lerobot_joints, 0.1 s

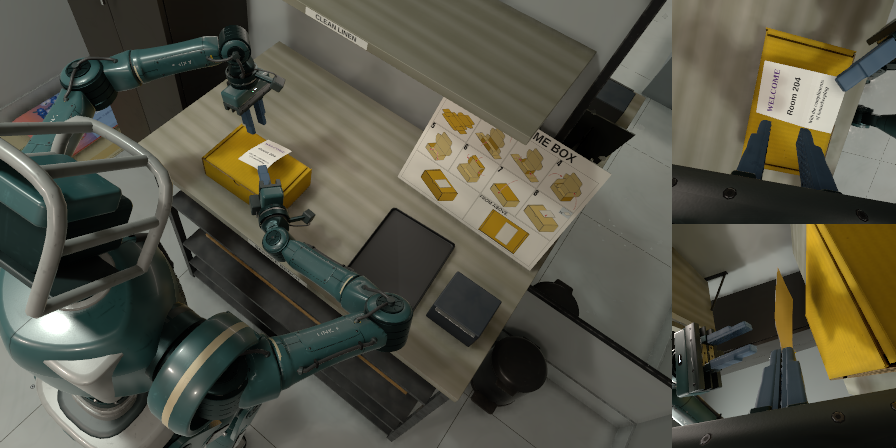R joints 76 32 -107 111 141 36 -151, 493 60 135, 64 76 -7, -10 -1 -99, 0. L joints 92 29 -80 72 -83 93 -46, 560 133 191, 0 -21 -98, -100 0 -1, 28. Torso joints 396. Base. Camera -40 -421 1095, 47 23 -85, 58 -81 9
{"right_j1.pos": 75.8, "right_j2.pos": 32.5, "right_j3.pos": -107.0, "right_j4.pos": 111.5, "right_j5.pos": 141.2, "right_j6.pos": 36.0, "right_j7.pos": -151.3, "right_grip.pos": 0, "left_j1.pos": 92.3, "left_j2.pos": 29.1, "left_j3.pos": -79.9, "left_j4.pos": 71.9, "left_j5.pos": -82.9, "left_j6.pos": 92.8, "left_j7.pos": -46.3, "left_grip.pos": 25, "t1.pos": 396.2, "forward.pos": 0.0, "left.pos": 0.0, "turn_left.pos": 0.0}

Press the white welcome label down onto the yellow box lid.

{"right_j1.pos": 76.6, "right_j2.pos": 31.4, "right_j3.pos": -109.5, "right_j4.pos": 110.3, "right_j5.pos": 142.0, "right_j6.pos": 35.4, "right_j7.pos": -147.6, "right_grip.pos": 0, "left_j1.pos": 90.8, "left_j2.pos": 28.2, "left_j3.pos": -80.5, "left_j4.pos": 72.0, "left_j5.pos": -83.9, "left_j6.pos": 90.9, "left_j7.pos": -45.8, "left_grip.pos": 25, "t1.pos": 396.5, "forward.pos": 0.0, "left.pos": -0.1, "turn_left.pos": 0.0}
